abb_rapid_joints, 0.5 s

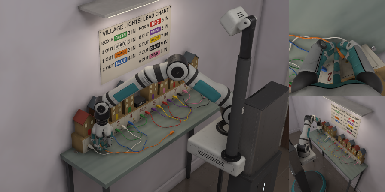R joints -41 45 81 -1 52 42, 544 415 895, 4 0 -100, 100 -1 4, 20, tips 0 -16 146, 15 -5 147, 12 14 148, -12 15 148, -15 -5 146. Torso joints 667. Base. Camera -800 1597 2229, 58 -64 -50, -74 -67 1
MoveAbsJ [-41.0,45.1,81.0,-1.4,52.0,42.3], vmax, fine, tool0;
g_MoveTo 20.0;
Set_thumb [0.0,-16.4,146.3];
Set_index [15.1,-5.3,146.5];
Set_middle [11.7,14.5,147.7];
Set_ring [-11.8,15.0,147.8];
Set_little [-15.3,-5.1,146.5];
Set_torso [666.5];
Set_base [0.0,0.0,0.0];

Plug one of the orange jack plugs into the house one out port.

MoveAbsJ [-40.5,46.1,79.5,-1.3,52.6,41.9], vmax, fine, tool0;
g_MoveTo 3.6;
Set_thumb [0.0,-16.5,146.3];
Set_index [14.9,-5.5,146.8];
Set_middle [1.5,11.9,144.4];
Set_ring [-1.9,10.2,143.4];
Set_little [-15.1,-5.4,146.8];
Set_base [0.1,0.1,0.0];
